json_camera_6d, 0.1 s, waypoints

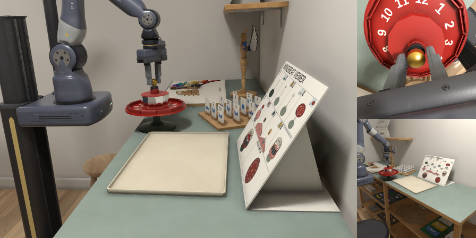R -93 -143 1274, 5 96 27, -69 23 -69, 33. Base. Camera 398, -5 -96 -28
{"arm": {"position": [-0.093, -0.143, 1.274], "rotation": [0.722, 0.155, -0.675, -0.691, 0.232, -0.685], "gripper": 0.033}, "base": [0.000, 0.000, 0.000]}

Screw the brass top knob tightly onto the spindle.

{"arm": {"position": [-0.093, -0.144, 1.274], "rotation": [0.933, 0.052, -0.355, -0.355, 0.274, -0.894], "gripper": 0.033}, "base": [0.000, 0.001, 0.000]}
